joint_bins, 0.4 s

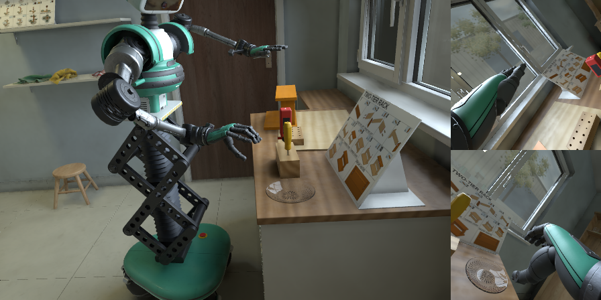R joints 44 73 -99 130 -54 -88 119, 409 -271 905, 76 -20 -62, 60 -15 79, 73, tips 15 3 124, 21 91 125, 4 91 125, -13 91 122, -27 89 109. L joints 36 112 -52 118 30 24 57, 462 343 1078, 54 -33 -78, -61 48 -63, 29, tips 55 -104 74, 27 -144 97, 4 -153 102, -18 -145 97, -40 -123 85. Torso joints 294. Base. Camera 537 -1271 1291, -19 91 -36, 98 17 -9

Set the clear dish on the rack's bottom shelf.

128 128 128 128 128 128 128 223 129 123 128 130 134 128 129 133 129 128 110 123 129 119 131 128 128 128 128 128 128 128 78 128 128 128 128 128 128 128 128 128 128 128 128 128 128 128 128 128 128 128
